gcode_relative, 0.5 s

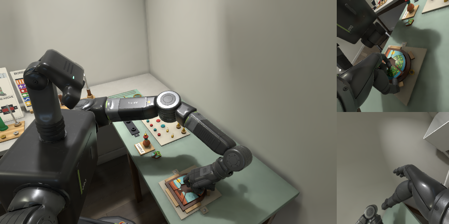R 476 -325 259, 55 83 9, 83 -56 0, 96, tips 15 -12 123, 21 106 124, 4 106 125, -13 107 122, -28 104 102. L 480 7 22, 0 -1 -100, 98 -19 0, 22, tips 17 -21 106, 17 -72 107, 6 -45 63, -11 -43 56, -22 -42 51. Base. Camera 357 -440 678, 3 83 -56, 100 -5 -2

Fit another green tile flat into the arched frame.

T2 G91 G1 X-2.7 Y1.3 Z-7.9 A0.1 B0.1 C0.4 S6.9
